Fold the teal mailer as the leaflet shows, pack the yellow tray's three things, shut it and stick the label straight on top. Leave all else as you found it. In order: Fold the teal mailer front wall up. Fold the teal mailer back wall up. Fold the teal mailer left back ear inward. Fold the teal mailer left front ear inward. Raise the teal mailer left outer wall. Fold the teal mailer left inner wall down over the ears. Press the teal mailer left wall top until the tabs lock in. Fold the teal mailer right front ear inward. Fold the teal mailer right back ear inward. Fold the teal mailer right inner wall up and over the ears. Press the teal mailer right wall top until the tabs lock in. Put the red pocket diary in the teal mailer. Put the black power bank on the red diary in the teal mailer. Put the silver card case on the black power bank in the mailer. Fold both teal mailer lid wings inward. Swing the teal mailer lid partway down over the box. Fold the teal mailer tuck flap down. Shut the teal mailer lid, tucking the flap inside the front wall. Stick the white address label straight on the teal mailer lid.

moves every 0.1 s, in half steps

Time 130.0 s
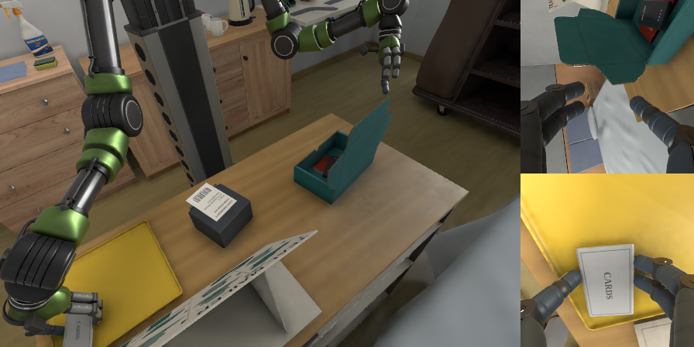C547 R391650287500600500592500538055t500464646i512536647m488536647e407585380 L584601426479538410515592536048t500533646i512468647m488468646e518594499

Rt500517496i500487498m500487498
Rt500517496i500485497m500486497
hold
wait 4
R500482502
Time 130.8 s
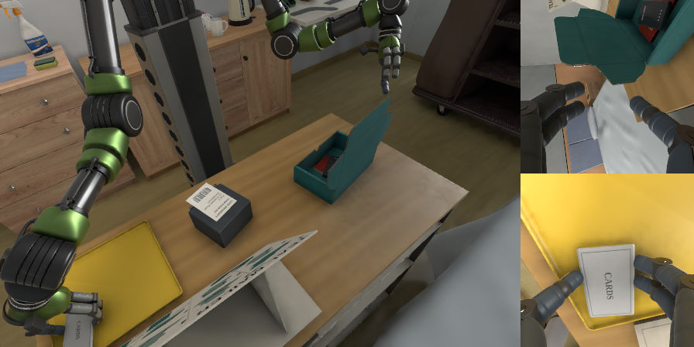C547 R391650287500600500592500538052t500466645i512535646m488535646e407585380 L584601426479538410515592536048t500533646i512468647m488468646e518594499

R500450502
R508422507500498500500
R519404516500496500500
R540404531500494500500
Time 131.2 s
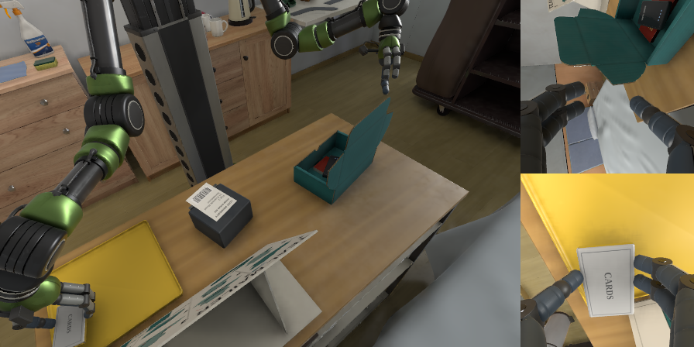C547 R392640288500600500592500539052t500466645i512535646m488535646e407586381 L584601426479538410515592536048t500533646i512468647m488468646e518594499

R561410545500492500500
R582428559500488500500
R599452568500486500500
R608474575502486498500
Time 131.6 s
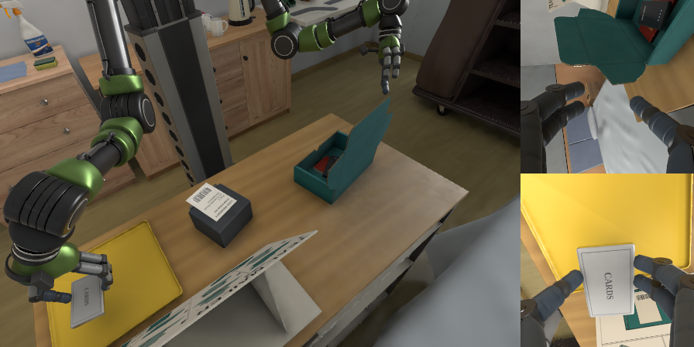C547 R407627298500600500589500546052t500466645i512535646m488535646e411590388 L584601426479538410515592536048t500533646i512468647m488468646e518594499

R614488579502484498500
R616494579500484498500
R616496581500484500500
R616496581500484500500
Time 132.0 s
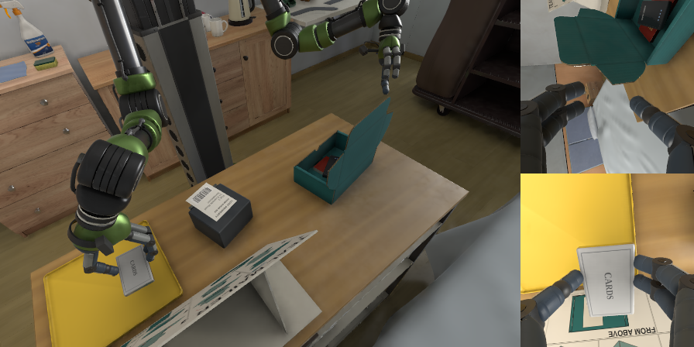C547 R426626311500600499585500553052t500466645i512535646m488535646e416594399 L584601426479538410515592536048t500533646i512468647m488468646e518594499

R616496581502484500500
R616498579502484498500
R616498579500484498500
R616498579500484498500
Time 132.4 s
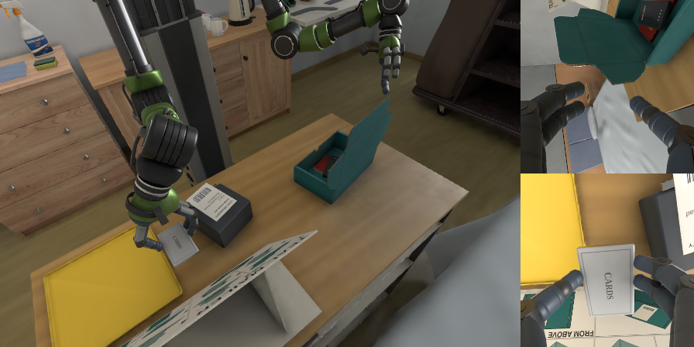C547 R446625324500600500579500561052t500466645i512535646m488535646e420596406 L584601426479538410515592536048t500533646i512468647m488468646e518594499

R614496581500484498500
R614496579502484498500
R614496579502484500500
R616498579502484500500
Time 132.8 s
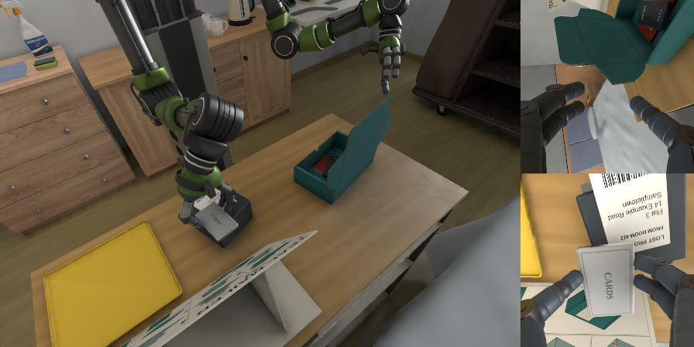C547 R465625337500600500573500568052t500466645i512535646m488535646e424597411 L584601426479538410515592536048t500533646i512468647m488468646e518594499

R616498579500484500500
R616498579500484498500
R614498581500482498500
R612500583500482498500
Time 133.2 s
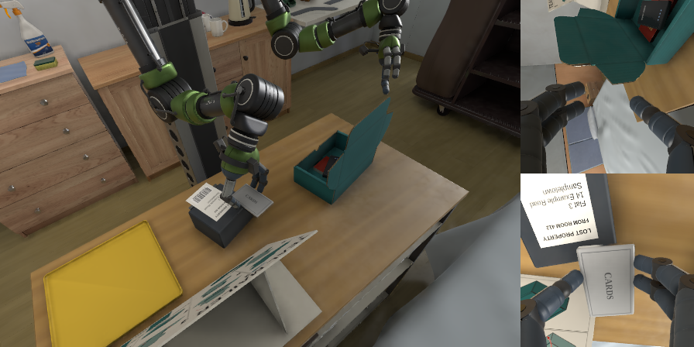C547 R485625350500600500566501575052t500466645i512535646m488535646e430596414 L584601426479538410515592536048t500533646i512468647m488468646e518594499

R612500583500482498500
R612502583502484498500
R612504585502482498500
R612504585502482498500
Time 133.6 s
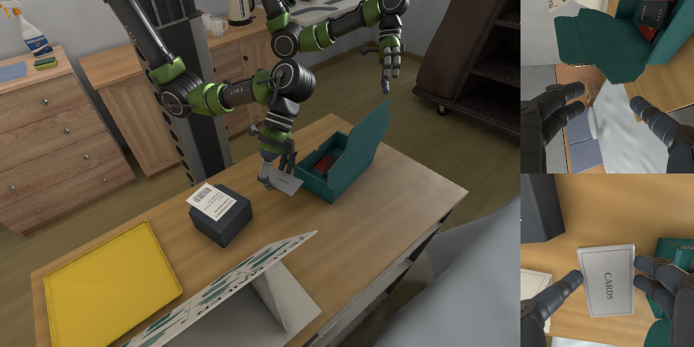C547 R504626364500600500558500581052t500466645i512535646m488535646e439594416 L584601426479538410515592536048t500533646i512468647m488468646e517594499

R610506587500482498500
R610504587500482498500
R608506587500482500500
R608506587500482500500
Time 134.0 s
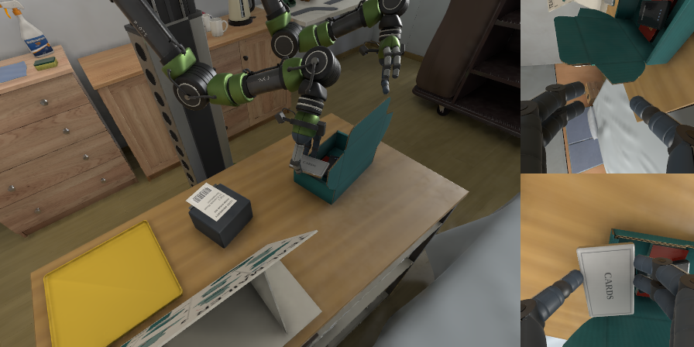C547 R522627378500600500550500587052t500466645i512535646m488535646e449590419 L584601426479538410515592536048t500533646i512468647m488468646e517594499

R606508585500482498500
R598512578500486498500
R585522567502490498500
R562524549
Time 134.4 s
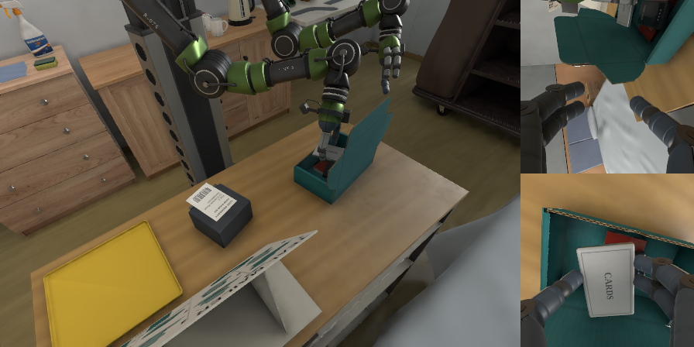C547 R539630391500600500543500590052t500466645i512535646m488535646e460584422 L585601426479538410515592536048t500533646i512468647m488468646e517594499

hold
R511506511
hold
hold
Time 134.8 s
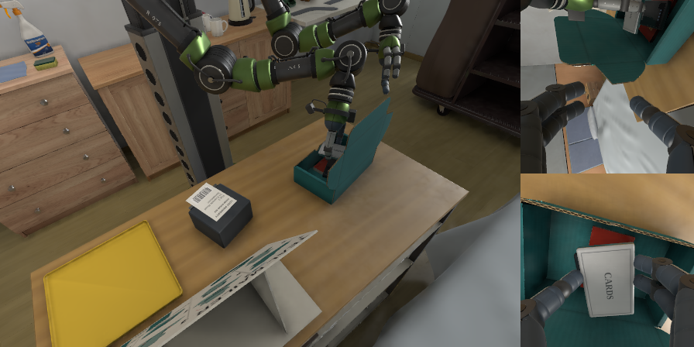C547 R542632393500600500542500591052t500466645i512535646m488535646e464581423 L584601426479538410515592536048t500533646i512468647m488468646e517594499

hold
R498498500
hold
R498508496
R501524490
R501540488500498500500
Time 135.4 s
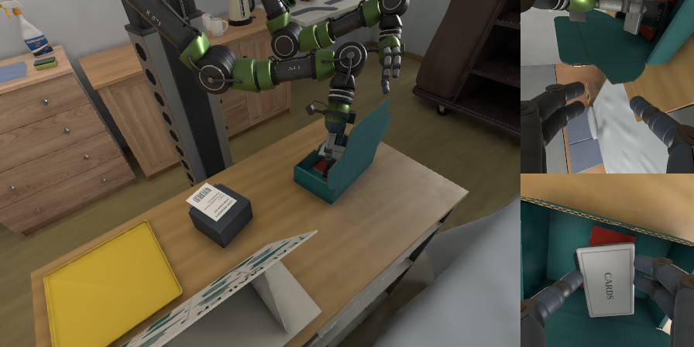C547 R542632393500600500542499591052t500466645i512535646m488535646e464581423 L585601426479538410515592536048t500533646i512468647m488468646e517594499

R501552492
R498550496
R498542500
R498526500
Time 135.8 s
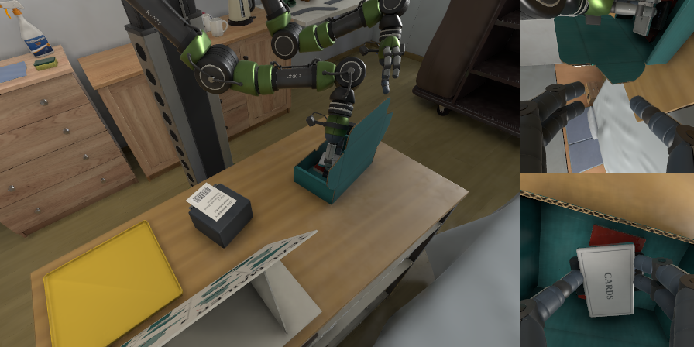C547 R543641391500600501542500591052t500466645i512535646m488535646e465581422 L585601426479538410515592536048t500533646i512468647m488468646e517594499

hold
hold
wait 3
R496498500
R494498500
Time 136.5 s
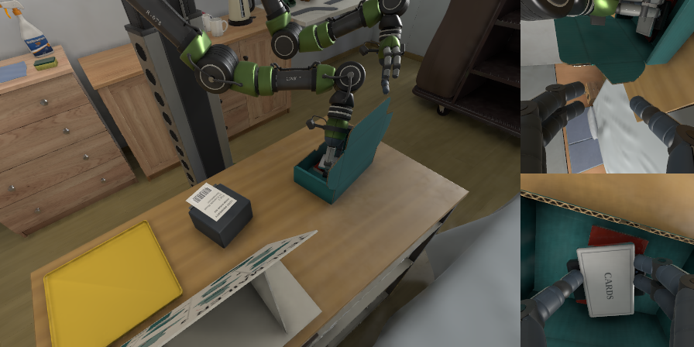C547 R543643391500600500542499591052t500466645i512535646m488535646e465580422 L585601426479538410515592536048t500533646i512468647m488468646e517594499

hold
hold
hold
Rt500512498i500489498m500489498 L488492477501500512500
Rt500504500i500496500m500496500 L480488454502500524500
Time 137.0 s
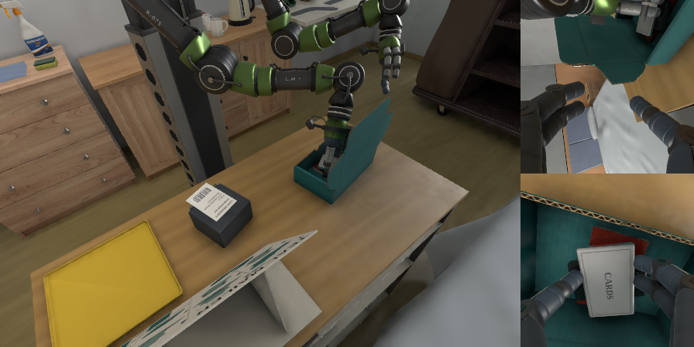C547 R542643391500600500542500591053t500466645i512535646m488535646e464581422 L584601425479538410514592536048t500533646i512468647m488468646e518594499

Rt500499500i500501500m500501500 L473484436503500532500
R498492500t500498500i500502500m500502500 L471484430503498534500
R496466498t500497500i500503500m500503500 L471484430501496534500
R496436496t500496500i500504500m500504500 L469484429497494532500
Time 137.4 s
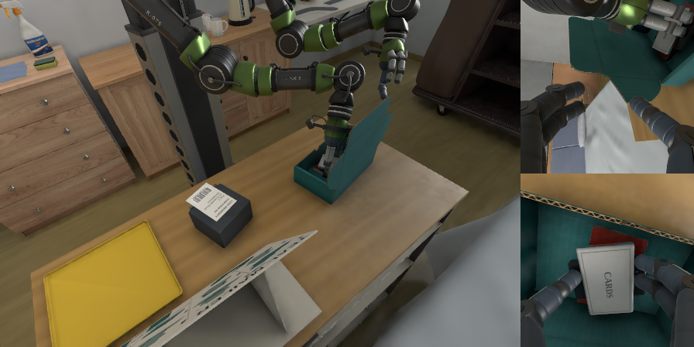C547 R542642391500600500542500591057t500463645i512537647m488537647e464581422 L580599414473535410496593537048t500533646i512468647m488468646e522591494

R490416495t500491500i500508500m500508500 L469484431497494532500
R486408497 L469484431497494532500
R476408500t500494500 L469484431497496534500
R472412502 L473484434497496534500
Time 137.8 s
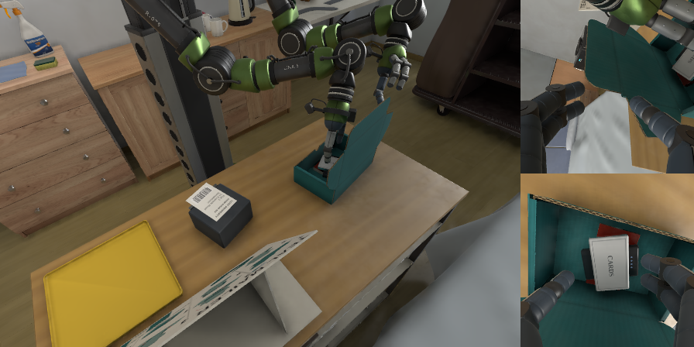C547 R541628390500600500542499591073t500455645i512544647m488544647e463582422 L575596403470528409477591536048t500533646i512468647m488468646e524589489

R476438504 L480488452498498524500
R484466503m500501500 L488492475
R492488501
hold
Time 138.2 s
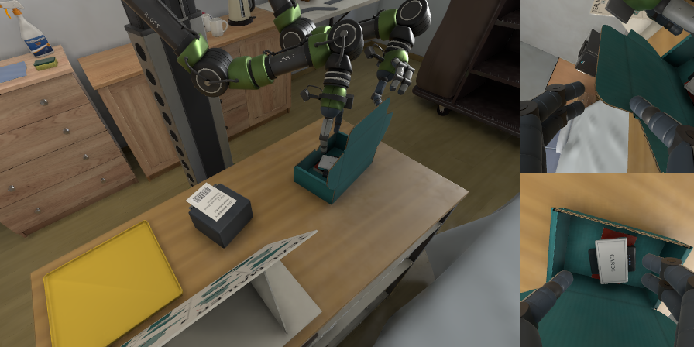C547 R538620391500600500542499591074t500454645i512545647m488545647e462583422 L573595397468524408468588535048t500533646i512468647m488468646e525587486

hold
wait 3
L494498500
hold
hold
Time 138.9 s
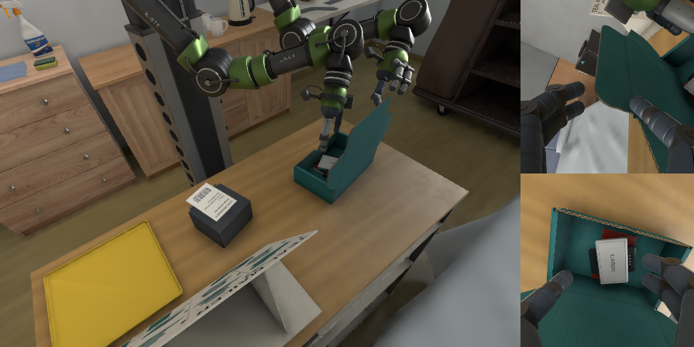C547 R538620391500600500542500591074t500454645i512545647m488545647e462583422 L573595397468524408468588535048t500533646i512468647m488468646e525587486

hold
R483466485510504475500t500504500i500496500m500496500
R470432470520510449500t500512500i500488500m500488500
R457408455530520430500t500512500
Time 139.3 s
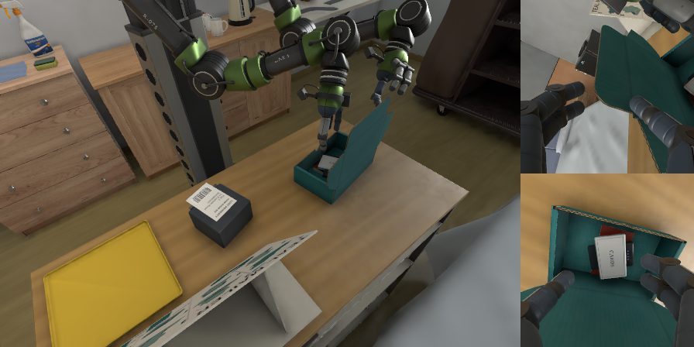C547 R537616389511599505543491590067t500458645i512541647m488542647e457585421 L573595397468524408468588535048t500533646i512468647m488468646e525588486

R456404450536528425500t500504500i500497500m500497500
R462412449546536427500t500514497i500489498m500489498
R472422450554542432500t500504500i500497500m500497500
R482436448565546441500t500515497i500488498m500488498
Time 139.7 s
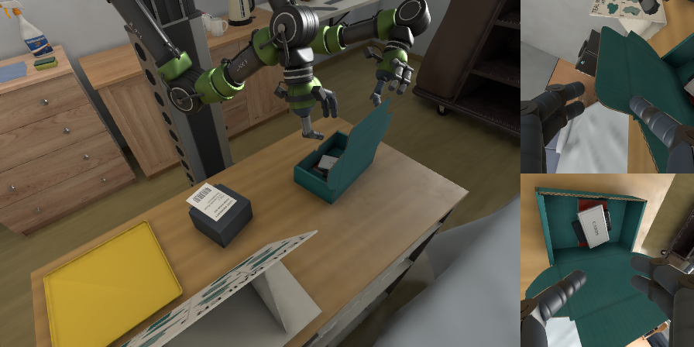C547 R532601381553582520547452574043t500471644i512531646m488531646e444591415 L573595397468524408468588535048t500533646i512468647m488468646e525588486

R490448449572550448500t500496502i500501501m500501501
R496462450582550458500t500495501
R504472450587548469500
R512486449590542481500
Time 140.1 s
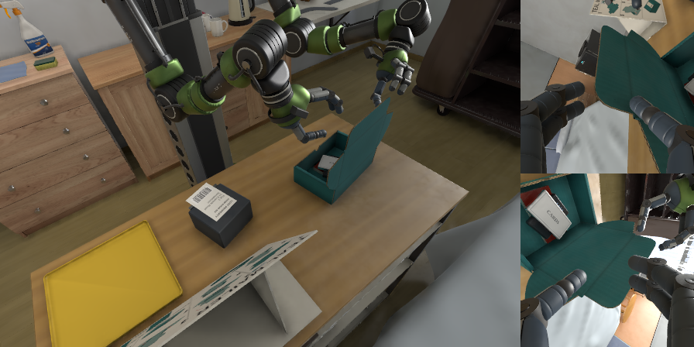C547 R532594374577557530545419538045t500469645i512530647m488531647e438592408 L573595397468524408468588535048t500533646i512468647m488468646e525587486

R520498447589536489500t500499500
R528510450587528497500 L498500500
R534518455578522500500 L500500496502500502500
R533520466554514500500 L501504490504502502500
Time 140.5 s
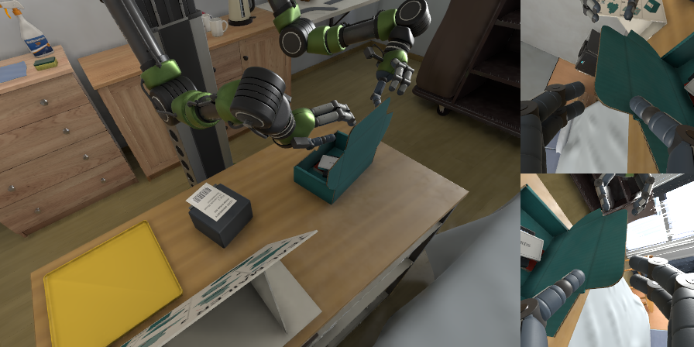C547 R536593365586535537543411484047t500467645i512531647m488532647e439589399 L573595396468524408468588535048t500533646i512468647m488468646e525587486

R530520480530508498500 L501510484504504504500
R521524494508504499500 L499520486506506500500
R510530501492500499500 L499528492506508494500
R500528506476498494500 L494526500501510482500
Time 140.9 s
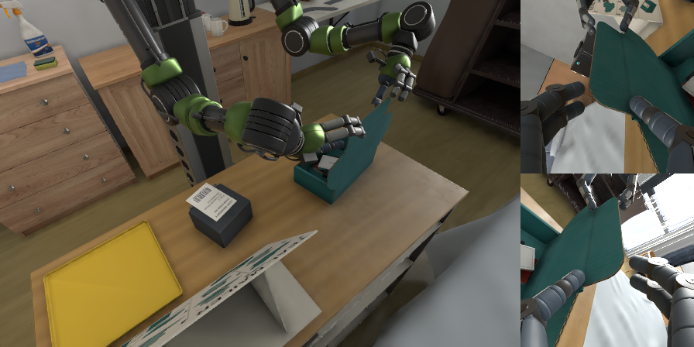C547 R541597362588528538541415466047t500467645i512531647m488532647e441587396 L573598394466526410467587538048t500533646i512468647m488468646e527586484

R493522509465496487500 L490520505492510469500
R487512513456494478500 L487512511483510459500
R485508515450492474500 L485508515478510450500
R483506517446488474500 L485506517474512446500
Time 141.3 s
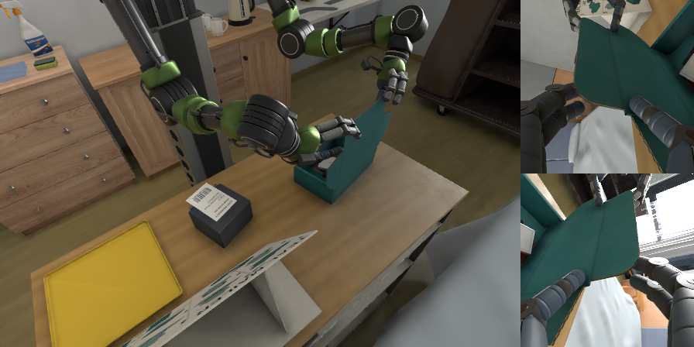C547 R540601363590527534533406488048t500467645i512532647m488532647e437591402 L572601395465528410489593534048t500533646i512467647m488468646e523589486

R483508515444484475500 L485508517474516444500i500501500
R483510515444482475500 L487510515474518444500
R485512513444480477500 L487512515476520444500
R487516513445478482500 L487516513482522444500i500503500
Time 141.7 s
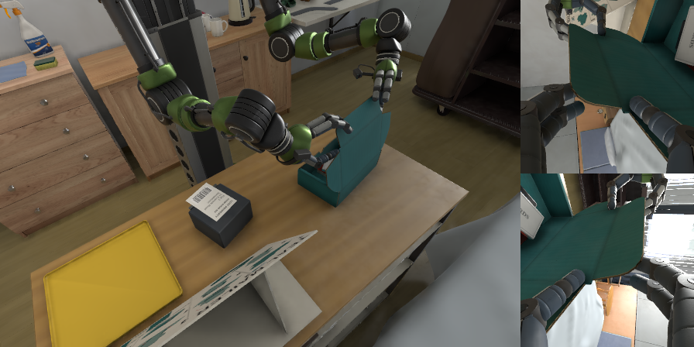C547 R537602365590525535519404521049t500467645i512533647m488532647e431595409 L569603398465525410521596519049t500533646i512466647m488468646e515593491

R487520511445478488500i500498499 L489520513488522443500
R489526509442476495500i500497499 L489524509496524444500
R491530507444476502500 L491530507502524446500i500505499
R496522504460484503500 L496522504503516460500
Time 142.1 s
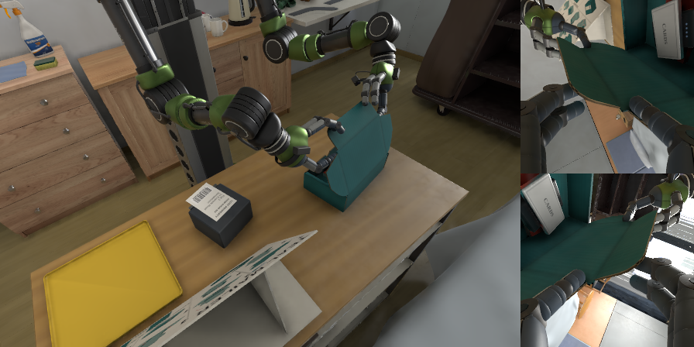C547 R535606367586533538509415552049t500467645i512534646m488532647e428596412 L568606400462533414552585510049t500533646i512466647m488468646e511595493

R498514502478492502500i500496500 L498514502t500500499i500506499
Ri500495500 L498504502501502490500
Li500506500
R498498502i500495500
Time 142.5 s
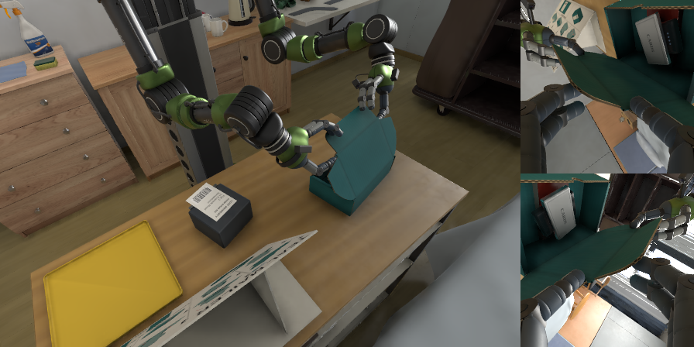C547 R535608367585537538508421560049t500467645i512533647m488532647e428597413 L567609400462538416560579509049t500534645i512467646m488468646e510596494

hold
R501492492506512506500t500491500i500505500m500509500 L508494499508488505500t500510500i500495500m500490500
R506482478515532519500t500480500i500516500m500517500 L521482494519468514500t500521500i500484500m500482500
R511472465520552532500t500472499i500524500m500521500 L535472489530448520500t500528499i500477499m500479500
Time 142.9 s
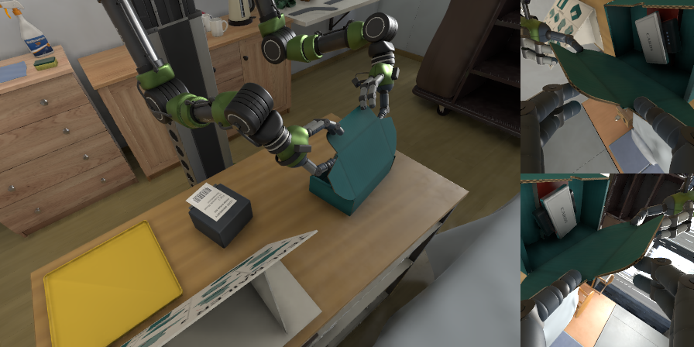C547 R535607366585539534515419557061t500459646i512537647m488538647e429596413 L569608400466540415557581515063t500542645i512463647m488461647e510595493

R513468457523562536500t500474498i500524499 L543468487536438523500t500525498i500477499
R512468451517564537500t500491499i500519498 L547470488537436519500t500509499i500482498
R510472449509560535500t500503500i500504499 L551472490535440509500t500497501
R506478446499554532500t500507501i500496500 L553476492532446499500t500493501i500501500m500499500
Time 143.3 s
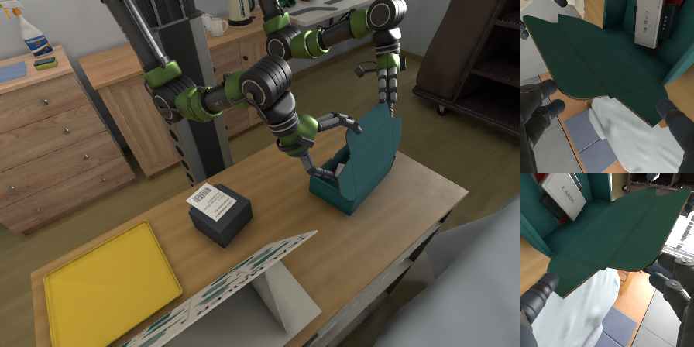C547 R537604359584553512545420539102t500438645i512561646m488553647e437593409 L576604397488553416539580545102t500562644i512440646m488447647e514592486

R502484446490548527500t500505501i500493501 L555482494527452488500t500494501i500506501
R496494452472538520500 L548494504520462474500i500507501
R485504461453526510500 L539504515510474453500
R474516472436512501500i500499500 L528516526501488436500i500503500
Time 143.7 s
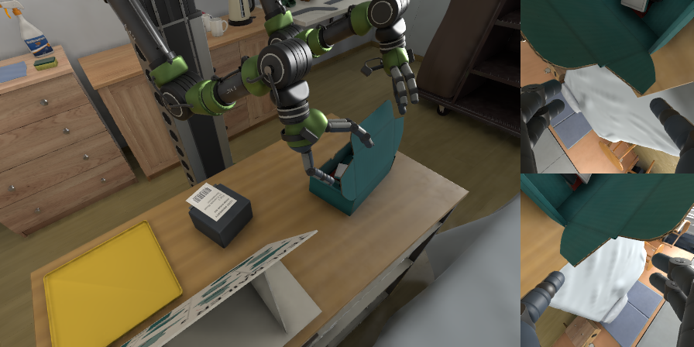C547 R537602348575564483566432532093t500444646i512555647m488554647e442591408 L587602397518565426532568566093t500556645i512445646m488446647e515591482

R465524481424500494500 L517524533494500423500
R465526491419488488500 L507526535488512419500
R470528500417478483500 L498528528485524417500
R481528511419470482500 L488528519482532420500
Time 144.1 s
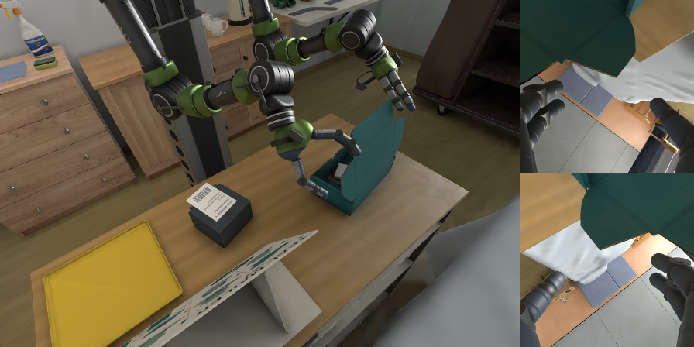C547 R532606345579547460561449561092t500444646i512554647m488554647e429598420 L590606402540548422561550561092t500555645i512446646m488446647e500598495

R491528515425466482500 L483528509482534424500
R504526522435468483500 L478526496481532434500
R520522524447474482500 L475522480482526446500
R538518525457478483500 L475516464481520458500
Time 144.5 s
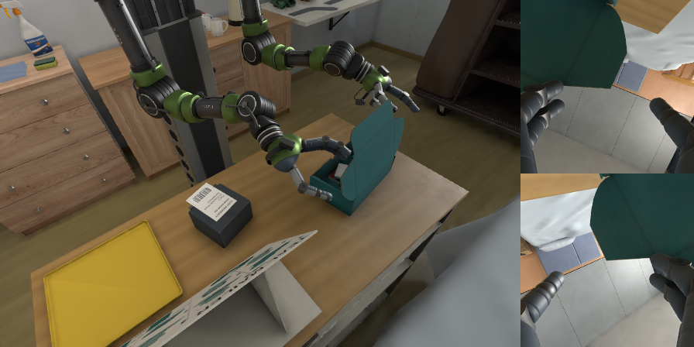C547 R533610347589523461544473586092t500444646i512554647m488554647e416600427 L587610402539524411586526544092t500555645i512446646m488446647e490600505

R550514526467484481500 L474514450483516467500
R546510522477488486500 L478510454486512475500
R529504514487492491500 L484506469491508485500
hold
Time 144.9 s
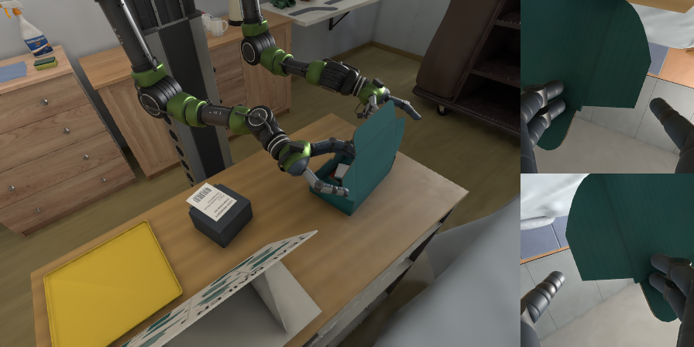C547 R540612351593511465536483592092t500444646i512554647m488553647e418600427 L584612395535511407592516536092t500555645i512446646m488446647e490600505

hold
R498498502
hold
hold
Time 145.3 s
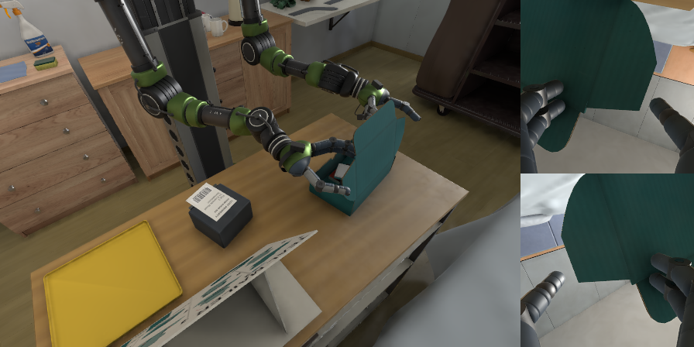C547 R541612351594509467535484593092t500444646i512554647m488554647e418600427 L584612394534510406592515535092t500555645i512446646m488446647e491600505

hold
L500498502
R500498502 L500498502
hold
L500498502
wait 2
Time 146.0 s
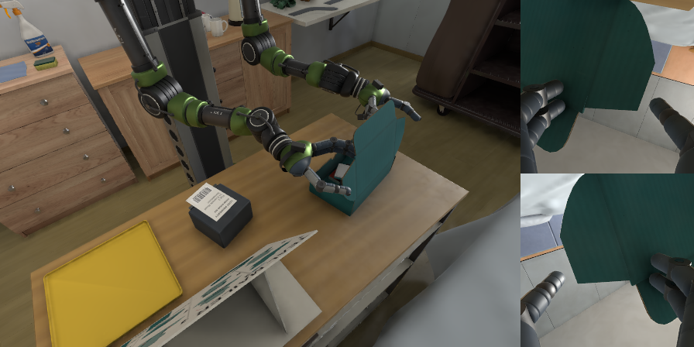C547 R541612351594509466535484593092t500444646i512554647m488554647e418600427 L584612394534510406592515535092t500555645i512446646m488446647e491600504

hold
R505502508496504496500 L492502495496496496500
R511504515492508493500 L483504489492492493500
R514504521491514491500 L477504484491486491500
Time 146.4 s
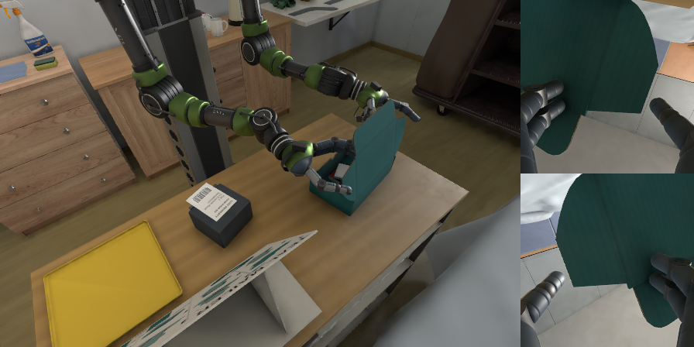C547 R542612352593507465536485592092t500444646i512554647m488554647e419600427 L583612394536508407592514537092t500555645i512446646m488446647e490600504

R514502523493520491500 L475504486491480493500
R510500523497526492500 L477500490492474497500
R504500524505530492500 L476498496494470504500
R498496526517528489500 L474492500489472517500
